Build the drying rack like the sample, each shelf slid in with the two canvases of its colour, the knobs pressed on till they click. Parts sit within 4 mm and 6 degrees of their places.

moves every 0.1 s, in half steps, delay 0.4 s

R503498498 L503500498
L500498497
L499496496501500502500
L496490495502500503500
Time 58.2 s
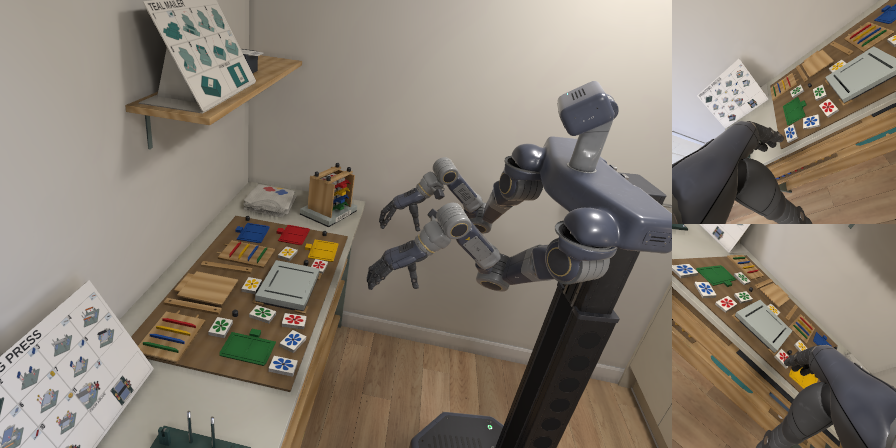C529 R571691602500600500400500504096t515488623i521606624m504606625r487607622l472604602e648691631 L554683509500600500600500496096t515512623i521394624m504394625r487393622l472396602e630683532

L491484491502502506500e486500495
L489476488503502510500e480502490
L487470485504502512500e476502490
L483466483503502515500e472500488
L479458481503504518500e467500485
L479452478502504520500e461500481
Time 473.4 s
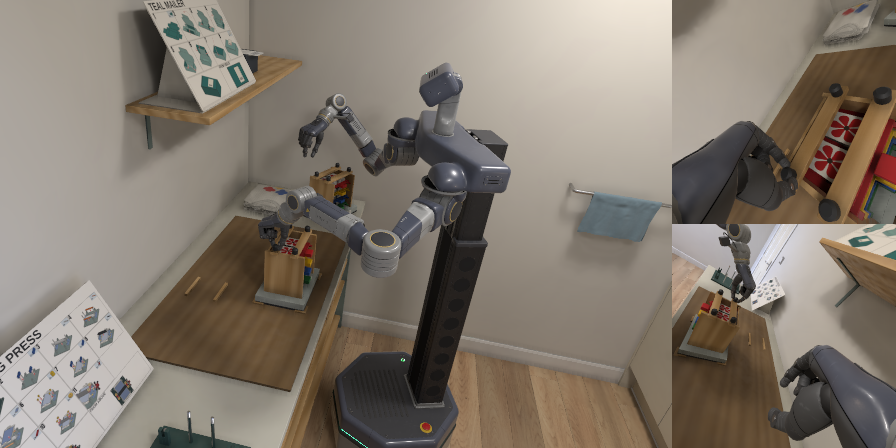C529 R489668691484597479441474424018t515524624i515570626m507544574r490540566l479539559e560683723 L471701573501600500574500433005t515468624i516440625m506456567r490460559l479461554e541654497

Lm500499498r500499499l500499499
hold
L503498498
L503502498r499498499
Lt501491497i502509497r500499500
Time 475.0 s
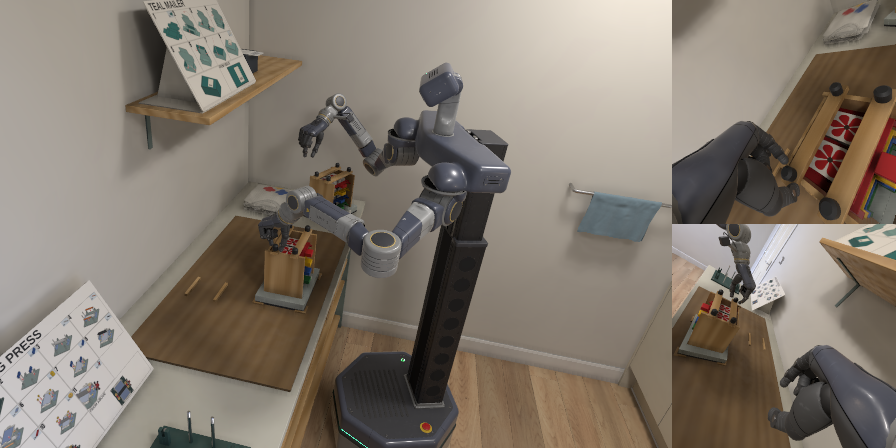C529 R489668691484597479441474424018t515524624i515570626m507544574r490540566l479539559e560683723 L471701573500600500574500433016t515475624i515431625m507457566r490460560l478459554e541654497

Lm500500502r500500502
Ll500500502
Lm500500502
L503486498l501500501
L505466494l501501501
L517452475502498503500
L534446448504498505500
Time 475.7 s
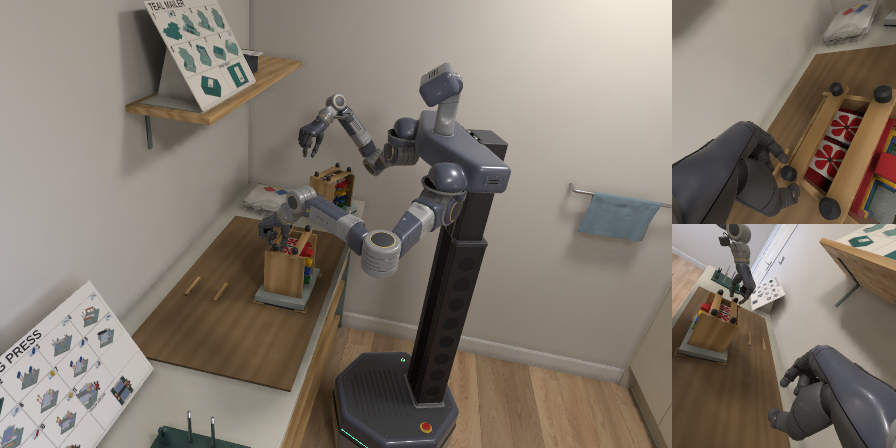C529 R489668691484597479441474424018t515524624i515570626m507544574r490540566l479539559e560683723 L471701573500600500574500433017t515476624i515431626m507457573r490460566l478460558e541654497

L549448425505498506500
L555454413506498508500
L557458409507498507500e600512457
L557460409506498505500e597510467
L556464410505498506500e597516477
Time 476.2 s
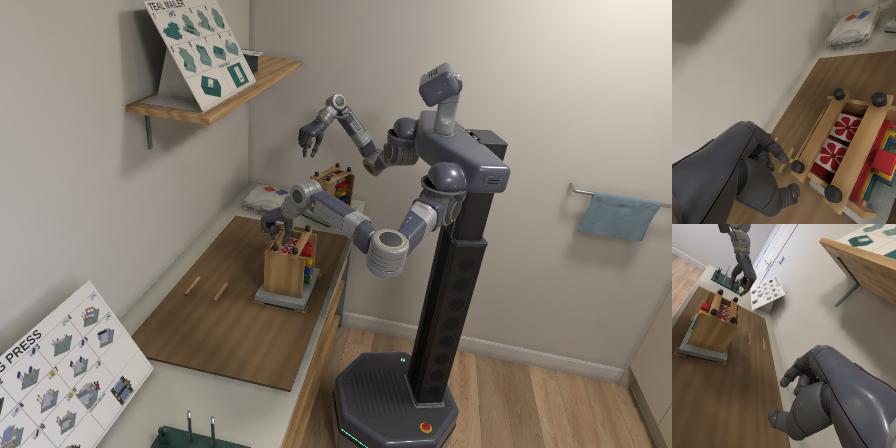C529 R489668692484597479441474424018t515524624i515570626m507544574r490540566l479539559e560683723 L474692568499600501575502434017t515476624i515431626m507457574r490460566l479461560e547652492

L556464410505498506500e594524486
L556466407507498507500e594522493
L559468408507498507500
L556468407506498505500
L556468407506498505500
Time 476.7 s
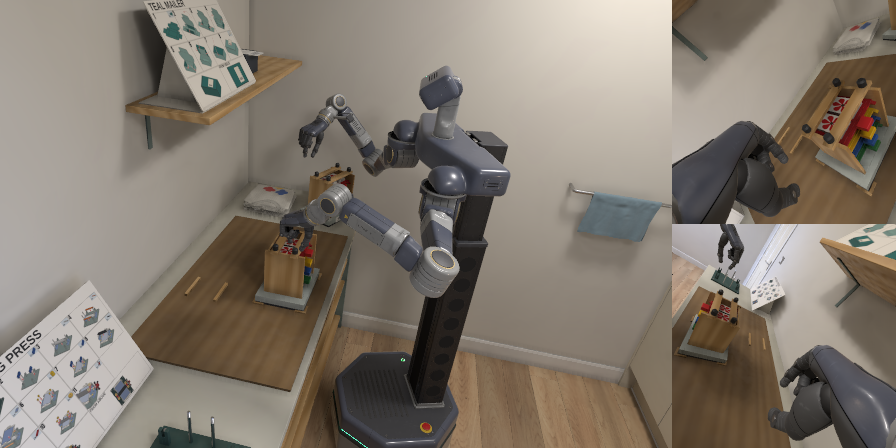C529 R489668691484597480441474424018t515524624i515570626m507544574r490540566l479539559e559683724 L489680544491599507576511436017t515476624i515431626m507457574r490460566l479461560e574655482

L554472414506496505500e560514511
L550474422505496506500e550506511
L542478435504498505500e533502508
L530484453
L517490473501500502500
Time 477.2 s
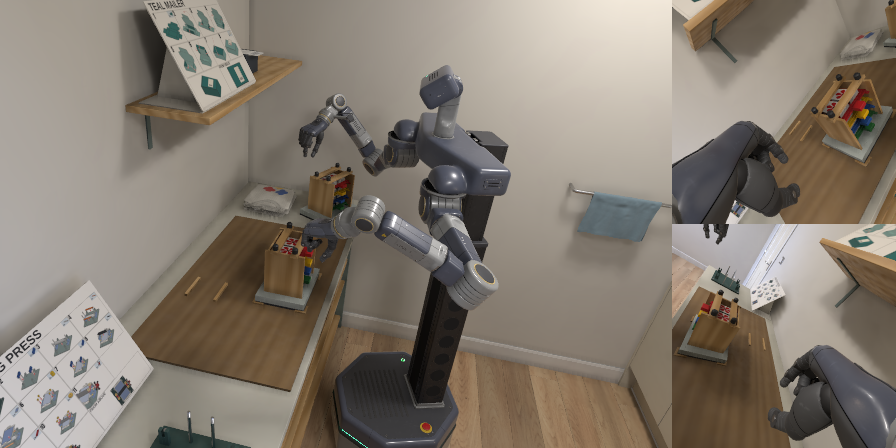C529 R489668691484597480441474424018t515524624i515570626m507544574r490540566l479539559e559683724 L504671519484598513576520439017t515476624i515431626m507457574r490460566l479461560e597663483

hold
hold
hold
L503500500
hold
